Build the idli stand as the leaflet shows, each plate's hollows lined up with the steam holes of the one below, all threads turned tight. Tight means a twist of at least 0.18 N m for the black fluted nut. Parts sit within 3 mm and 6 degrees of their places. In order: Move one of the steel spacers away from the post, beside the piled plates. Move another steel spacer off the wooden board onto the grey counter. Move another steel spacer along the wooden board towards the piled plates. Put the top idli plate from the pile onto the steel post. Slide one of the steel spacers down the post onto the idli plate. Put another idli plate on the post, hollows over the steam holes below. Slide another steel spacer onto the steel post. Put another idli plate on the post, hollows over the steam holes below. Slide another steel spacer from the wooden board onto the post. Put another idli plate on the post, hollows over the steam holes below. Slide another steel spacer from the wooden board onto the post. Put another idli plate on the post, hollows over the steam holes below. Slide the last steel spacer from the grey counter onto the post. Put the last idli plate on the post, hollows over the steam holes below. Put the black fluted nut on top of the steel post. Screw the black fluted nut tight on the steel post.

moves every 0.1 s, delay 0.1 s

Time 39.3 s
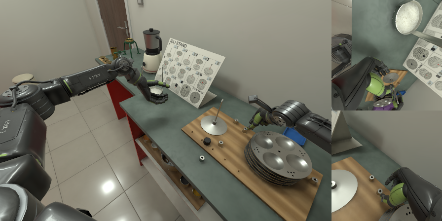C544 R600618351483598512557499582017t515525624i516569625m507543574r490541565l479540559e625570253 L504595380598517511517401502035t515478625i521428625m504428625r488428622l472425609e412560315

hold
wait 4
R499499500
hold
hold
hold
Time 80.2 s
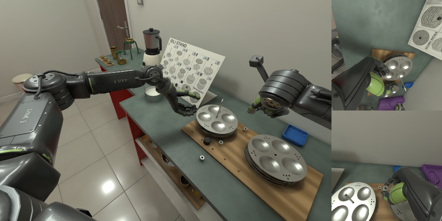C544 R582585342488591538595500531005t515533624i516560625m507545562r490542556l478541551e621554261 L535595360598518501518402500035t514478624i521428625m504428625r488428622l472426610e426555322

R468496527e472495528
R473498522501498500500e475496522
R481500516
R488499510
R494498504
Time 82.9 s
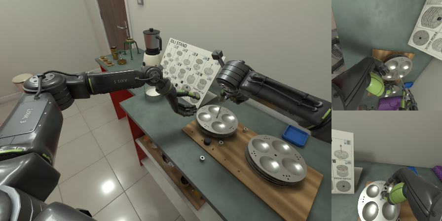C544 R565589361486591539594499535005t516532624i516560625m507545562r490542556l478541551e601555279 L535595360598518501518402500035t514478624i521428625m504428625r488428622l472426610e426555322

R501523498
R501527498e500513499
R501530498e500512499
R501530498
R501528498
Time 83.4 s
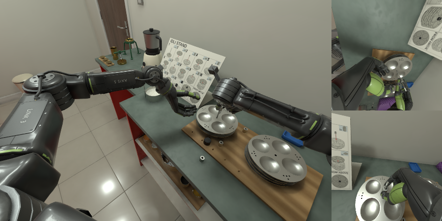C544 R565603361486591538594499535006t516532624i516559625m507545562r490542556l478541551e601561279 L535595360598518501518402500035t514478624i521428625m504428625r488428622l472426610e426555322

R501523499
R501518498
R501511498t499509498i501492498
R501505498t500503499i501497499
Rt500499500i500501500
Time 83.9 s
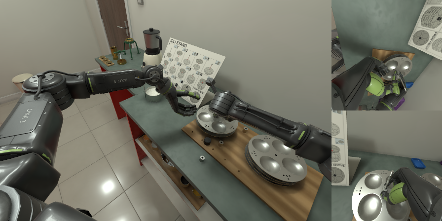C544 R565614361486591538594499535006t516531624i516560626m507545562r490542556l478541551e601568278 L535595360598518501518402500035t514478624i521428625m504428625r488428622l472426610e426555322

Rt500497500i499503500
Rt500496500i499505500
R501498499t500493500i500508500m500499505r500499502l500500503
Rt500496500i500506500m500499504r500498506l500499503
Rm500499507r500500505l501498506
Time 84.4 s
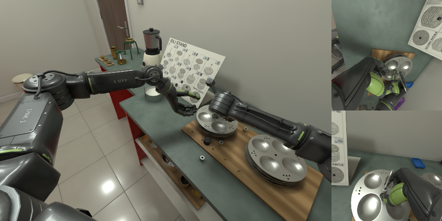C544 R565614361486591538594499535016t516525624i515567626m507545565r490542558l478541553e601568278 L535595360598518501518402500035t514478624i521428625m504428625r488428622l472426610e426555322

Rm499500506r500500503
Rm499500503r500500502l500500503
R501499497m500500502r500500502l500500502 L501499497
R503496491m500500502r500500502 L506500493
R506493483r500500502 L511502487501501501500
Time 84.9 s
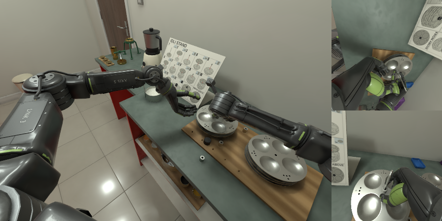C544 R565613360486591538594499535017t516524624i515569626m506544572r490541564l478539559e602567277 L536595359598517501517402500035t514478624i521428625m504428625r488428622l472426610e426555322

R510485478m500500502l501500501e518492488 L518503480501502502500e512494505
R515480475501499500500m500500502e523487484 L523505474500502502500
R526481472503496499500r500499501 L528506468500502502500
R537488470504494498500 L531508464500502503500
R543492470505493498500 L533507464500502503500
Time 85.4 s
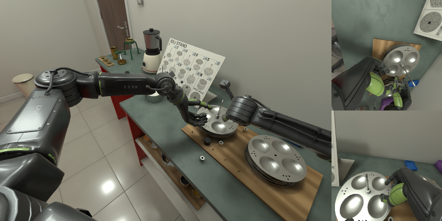C544 R577606347486590541592496539017t516524624i515569626m506544574r490540566l479539559e617564265 L549599345598521497521402499036t514478624i521428625m504428625r488428622l472426610e436553325

R545494471506492498500t500505500i500495500e538496448 L533507464501502502500
R546495471507492497500e534495443 L532509463501502503500
R545495471507492497500t499505500i500494500e529496439 L532508463500502503500
R544495471506492498500t499504500i500496500e523497437 L532507465500502502500
R544496471506492498500t500503499i500496499e517496436 L530509468500502502500
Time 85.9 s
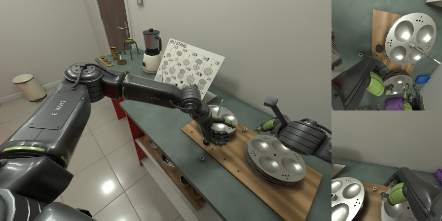C544 R599604334483586549586488550009t515530624i515563626m506544574r490540566l479539560e632562241 L565604328596526494526403497036t514478624i521428625m504428625r488428622l472426610e450551328

R545495471506492497500t501508498i501491498m500500498r500500498l500500498e511493437 L527510475500502502500
R545495471506493497500t500502499i500497499m500499500r500500501l500499500e505491441 L524510482
R543495472507493497500t500504499i501495499m500500499r500500499l500500499 L518509491
R541497474506493498500t499497501i499505501m500500501r500500501l500500501 L512506497500500500500
R532507479505494498500 L505503499
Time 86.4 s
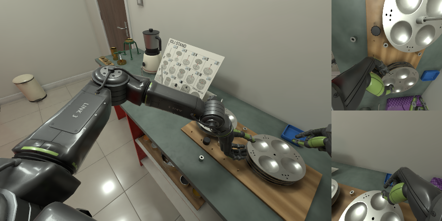C544 R623602319480580556577477560000t515536623i516556624m506543573r490540565l478539559e637558208 L578609318596528492528404497036t514478624i521428625m504428625r488428622l472426610e466552328

R522516486504496499500
R510519493
R502516498500499500500
R498508500
hold
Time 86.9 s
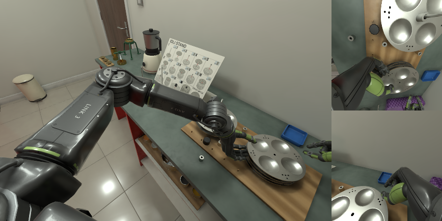C544 R632610315477578558573474563005t515533624i515561625m506544574r490540566l478539559e636558198 L579610318596528492528404497036t514478624i521428625m504428625r488428622l472426610e468553327

hold
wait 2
R498499500
R497498501
hold
hold
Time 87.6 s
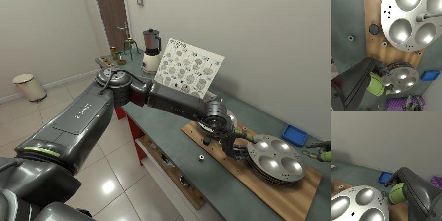C544 R631610315477578558573474563005t515532624i515561625m506544574r490540566l478539559e636558198 L579610318596528492528404497036t514478624i521428625m504428625r488428622l472426610e468553327

hold
R499506500 L498501501
R498513501 L497502502499499500500
R498514501 L497502502
R498510500
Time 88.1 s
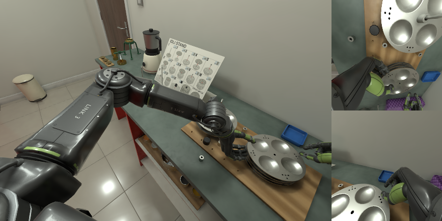C544 R631614315478578558573474563005t515532624i515561625m506544574r490540566l478539559e636559200 L579611319596528493528404498036t514478624i521428625m504428625r488428622l472426610e468554328

R498508499 L498499500
R499507499
hold
Rt500498501
Rt500497501
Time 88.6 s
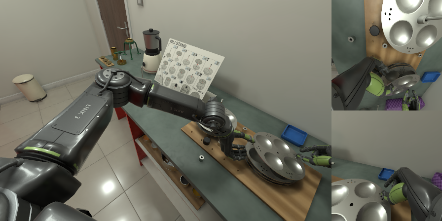C544 R631618316477578558573474563003t515534624i515561625m506544574r490540566l478539560e636561201 L579611319596528493528404498036t514478624i521428625m504428625r488428622l472426610e468554328

hold
R498499499 L500499499
Rt499497501 L505498498
Rt499496501 L511498498
R499499500 L515499498
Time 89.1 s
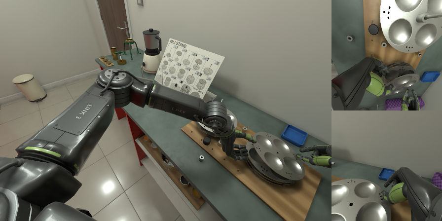C544 R631617315478578558573474563003t515534624i515561625m506544574r490540566l478539559e636561201 L581611319596528493528404498036t514478624i521428625m504428625r488428622l472426610e469554327

Rt499496501 L515499498t501495500i500505500m500505500r500506500l501504500
L513499497501501499500
L511498497t500495500i500505500m500505500r500506500l500504500
L506498499500500500500t500496500i500505500m500505500r500506500l500505500
Lt500497500i500505500m500505500r500506500l500505500
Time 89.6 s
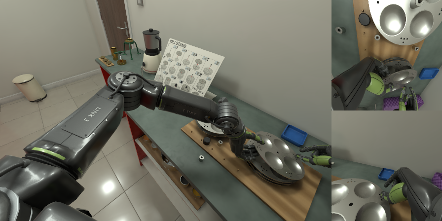C544 R631617316478578558573474563005t515533624i515561625m506544574r490540566l478539559e636561201 L588611318596528492528404497023t515473624i521434625m504434625r488436622l472431610e476555325

Lt500497500i500505500m500505500r500506500l500506500
R498497499 Lt500496500i500505500m500505500r500506500l500506500
R500491499 Lt500496500i500505500m500505500r500506500l500506500
R500482499t499497501 Lt500496500i500505500m500505500r500501500l500506500
R495472497499498501500t500501500 Lt500496500i500505500m500506500l500506500
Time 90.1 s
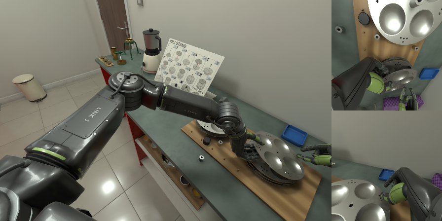C544 R631615315477578558573474563007t515530625i515561625m506544574r490540566l478539560e636560200 L588611318596528492528404497011t515468624i521442626m504442626r488444622l472440610e477555325

R488465495497496502500 Lt500496500i500505500m500506500r500499499l500506500
R480460492494494504500t501502499 Lt500496500i500506500m500506500l500505499
R472459490493491505500 Lt500496500m500500499
R469460489493490506500 Lt500496500
R469462489492490506500 L499498499t500496499i500505499m501503499l500504500
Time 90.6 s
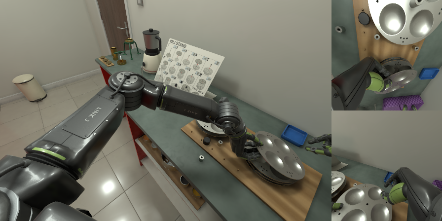C544 R620594311465581546566486574005t515532624i515561625m506544574r490540566l478539560e635555194 L588611318596528492528404497000t515462625i521448626m504446625r488443621l472447609e477555326

R472466490493491505500 L497492501500500499500t501485494i499511496m501507498r500501500
R476471492494493504500 L495483504501500498500t503476489i498516493m501510497r500502499
R481478494495495503500e501498504 L489477510501500497500t503471486i498516493m500509496r500503499e486488504
R487484496497496502500e501498504 L483473515501500495500t503471486i496514493
R493491498e500498502 L478469521502500492500t504469485i494508496l501501500
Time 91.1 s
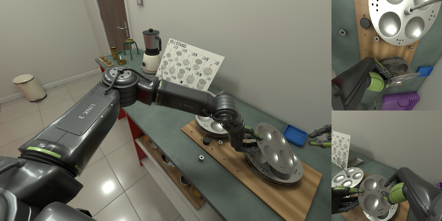C544 R609581306455583533557498582005t515532624i515561625m506544574r490540566l478539560e635553196 L584602323597524493524403496000t514463624i523454624m503449626r488445620l472451609e470551327

R497497499 L475467523502500491500t505469485i496510495r500501500
L473466526502500491500t506470486i499512494m502509495
L472466527502500490500t506473487i501516493r500501500
L470470529502500490500
L468476530502500490500
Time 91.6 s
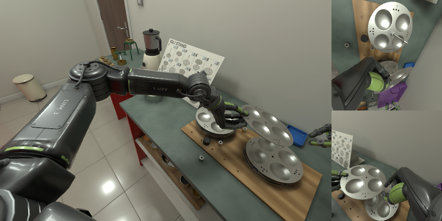C544 R609581306455583533557499582005t515532624i515561625m506544574r490540566l478539560e635553196 L572586335599509493509401493000t515461624i520449626m504449625r488446620l473452609e454550328

L467481533502500490500
L466486535502499490500
L465491536502499490500
L465494534502500491500
L469496531502500492500
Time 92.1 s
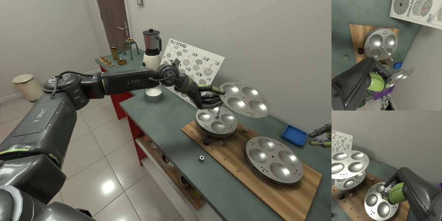C544 R609581306455583533557499582005t515532624i515561625m506544574r490540566l478539560e636553195 L554578354600492494492401489000t516461624i522449626m504449625r488447620l473452609e435557326

L474496526502500493500
L481497518501500494500
L487497512501500496500
L493498505
L497498501
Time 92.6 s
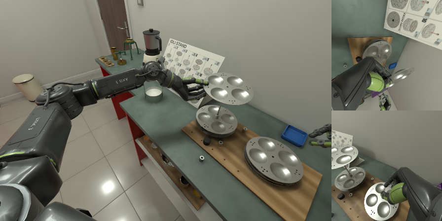C544 R609581306455583533557499582005t515532624i515561625m506544574r490540566l478539560e636553195 L543576365598483494482403487000t516461624i522449626m504449625r488447620l473452609e427565323

L499499499500500499500
hold
hold
L499503499498500502500
L500507499497500505500
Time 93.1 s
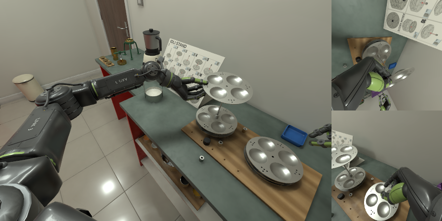C544 R609581306455583533557499582005t515532624i515561625m506544574r490540566l478539560e636553195 L543577365598483494483402488000t516461624i522449626m504449625r488447620l473452609e428565323

L501511499496501507500
L501514499494502508500
L500518499495501508500
L500519499497501505500
L499518499498500503500
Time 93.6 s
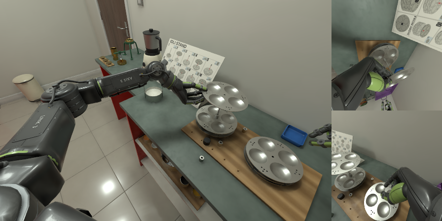C544 R609581306455583533557499582005t515532624i515561625m506544574r490540566l478539560e636553195 L544586365600496493496400496000t516461624i522449626m504449625r488447620l473452609e431565324

L499516499499500501500
L499512500
L499509500
L499505499
hold
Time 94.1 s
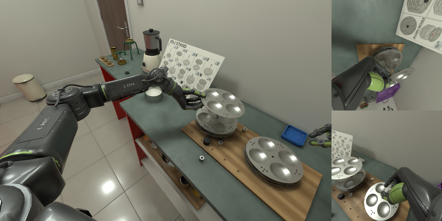C544 R609581306455583533557499582005t515532624i515561625m506544574r490540566l478539560e636553195 L544593365600497493497400497000t516461624i522449626m504449625r488447620l473452609e432567324

hold
hold
R493503502499502500500t500493500i500508500 L499505499
R486508506499504500500 L499513500500500500500
R478513510498507499500 L499521500500500501500e503506500
R472517512497509498500e505500532 L499525500500500501500e502502500
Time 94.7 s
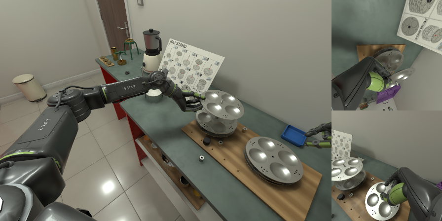C544 R606583308456583534561500580015t515526624i516568625m506544574r490540566l478539560e637554201 L544597365600497493497400497000t516461624i522449626m504449625r488447620l473452609e433569324

R467521515497511497500 L499525500500500501500m501510494r500501500e504510499
R464522517497513497500 L499521499
R461526518496514497500 L499517499
R461525518497514497500 L499511500500500500500t502479492i498512495m499508496
R460526518497513497500 L499505499t501493498i499504499m499503499
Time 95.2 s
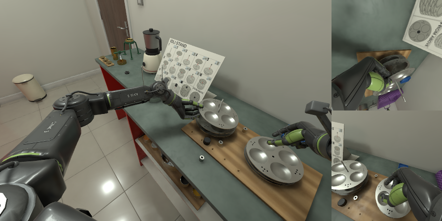C544 R590594315467587536575501566016t515525624i516569625m506544574r490540566l478539560e637555223 L544608365600499493499400497000t516461624i522449626m506449625r488448620l473452609e434573323

R462526518496513498500e475512569 Lt500501500i500499500m500499500r500498500l500499500
R464526518496513498500e470512564 Lt500503500i501494501m500497500r500496500l500497500
R467526517497511498500e468514554 Lt500504499i500495501m501495500r500494500l499495500
R475527514498507498500 Lt499508499i501485500m500489500r500492501l499487501
R485525512499504499500 L498498499i500484499m499491500r500493501
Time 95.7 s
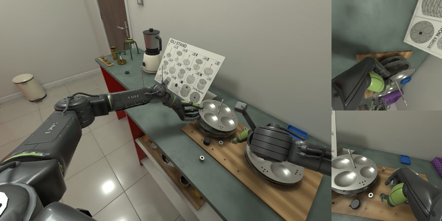C544 R571609325480591537588501547016t515525624i516569625m506544574r490540566l478539560e624563257 L544610365600499493499400497003t516465624i522448626m506446625r488444620l473449609e434574323

R492521508500502500500 L494499499t499502500i499491498m499493500l500492500
R496514505 L489499499i499498499m499496500l501494499
R499507502 L486499499m498497500
L485498500
L486498500m499500500
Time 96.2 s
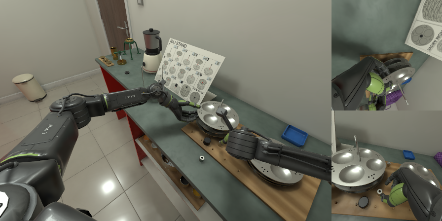C544 R566619330482591537590500543016t515525624i516569625m506544574r490540566l478539560e618569263 L540610365600499493499400497019t515470624i521436625m505436625r488437621l473435609e431574322

L487498499t500508500i500493500m500494500r500492500l500492500
L488494498500499501500t500509500i500492500m501493500r500491500l500491500
L489489498500497502500
L493486496499493503500
L498485493499488504500
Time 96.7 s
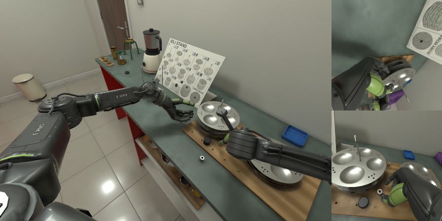C544 R566619330482591537590500543016t515525624i516569625m506544574r490540566l478539560e618569263 L533608365600500495500400497034t515477624i521429625m504429625r488429621l473426609e425572320

L502485491499485505500
L504485490498484505500
L506485489497483505500
L506485490497483506500
L505487491498484505500
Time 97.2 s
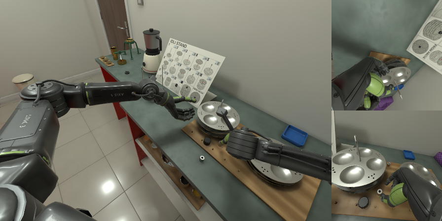C544 R566619330482591537590500543016t515525624i516569625m506544574r490540566l478539560e618569263 L534600362596511524510401502035t515478624i521428625m504428625r488428621l473426609e423556321

L504489492498486504500
L503492494498490503500
L502493496499493502500
hold
hold
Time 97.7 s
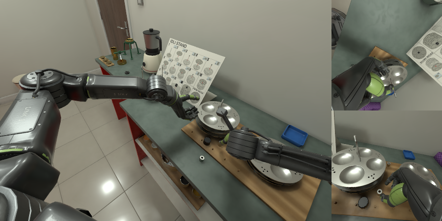C544 R566619330482591537590500543016t515525624i516569625m506544574r490540566l478539560e618569263 L535596360589517542516402507035t515478624i521428625m504428625r488428621l473426609e426553323

hold
hold
hold
R501500498
hold
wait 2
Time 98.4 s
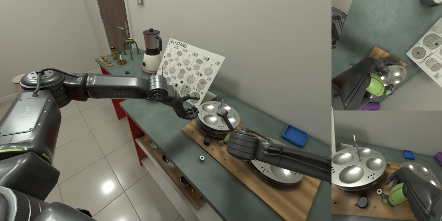C544 R567620330482591537590500543016t515525624i516569625m506544574r490540566l478539560e618569263 L535596360589517542516402507035t515478624i521428625m504428625r488428621l473426609e426553323

R498505501500500499500
R496511503
R495515505e493506506
R496515506e493505506
R497513505
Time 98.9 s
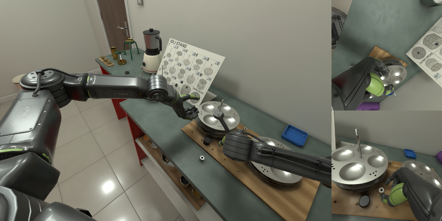C544 R565624331483591537590500543016t515525624i516569625m506544574r490540566l478539560e616571264 L535596360589517542516402507035t515478624i521428625m504428625r488428621l473426609e426553323

R498510503
hold
R500500499
hold
R500499499t500505500i500496500
hold
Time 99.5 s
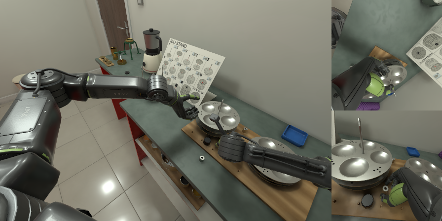C544 R564629333483591537590500543016t515525624i516569625m506544574r490540566l478539560e614573265 L535596360589517542516402507035t515478624i521428625m504428625r488428621l473426609e426553323

Rt500505500i500496500
Rt500504500i500496500
Rt500504500i500496500
Rt500504500i500496500
Rt499500500i500499500
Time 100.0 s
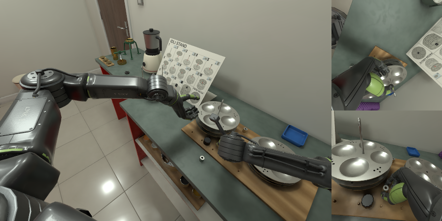C544 R564629333483591537590500543007t515532624i516563625m506544574r490540566l478539560e614573265 L535596360589517542516402507035t515478624i521428625m504428625r488428621l473426609e426553323

Rt500504499i500496499
Rt501508497i501491497m500500497r500500497l501501498
Rt501511496i501489496
R500495498m500500497r500500497l501500497
R500487497t501511497i502490497m500500497r500500497l501500498
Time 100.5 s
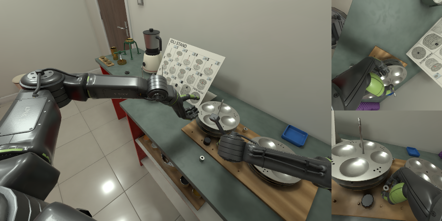C544 R564629333483591537590500543004t515533624i515561625m506544572r490540564l479540558e614573265 L535596360589517542516402507035t515478624i521428625m504428625r488428621l473426609e426553323

R500477498m500500497l500500498
R500469500500501500500m500500497r500500497l500500498
R500462503500502500500e501480505
R500456506500502500500m500500497r500501497l500501498e499476507 Le502496501
R501453510500502500500e498475507
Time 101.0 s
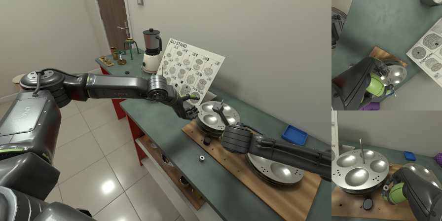C544 R564616333483591537591500542004t515534624i516561625m507544568r490540560l479540555e615567266 L535596360589517542516402507035t515478624i521428625m504428625r488428621l473426609e426553323

R502452514500503500500m500500497r500501498l500501498e496476508
R503455519500503500500e492478510
R503460526500503500500m500501498r500501498l500501498e489480513
R504467529e488482511
R504475528501502500500
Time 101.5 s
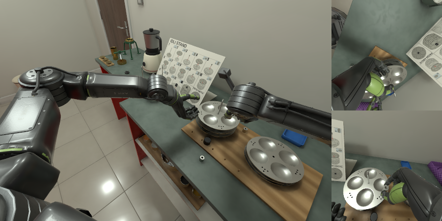C544 R566592343485591538593500537004t515534624i516561625m507544564r490541557l478541552e612554271 L535596360589517542516402507035t515478624i521428625m504428625r488428621l473426609e426551323

R504483524m500500499r499502500
R503491518
R502497511501501499500
hold
R500499499500500500500
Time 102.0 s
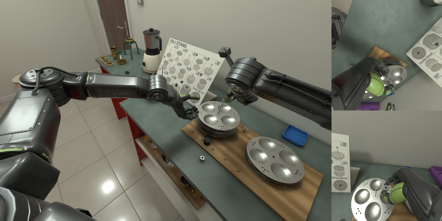C544 R567584355486591539594499535004t515534624i516561625m507545563r490543556l478542551e606550276 L535596360589517542516402507035t515478624i521428625m504428625r488428621l473426609e426551322

R501499498
hold
R499499503
R495499511
R493502515
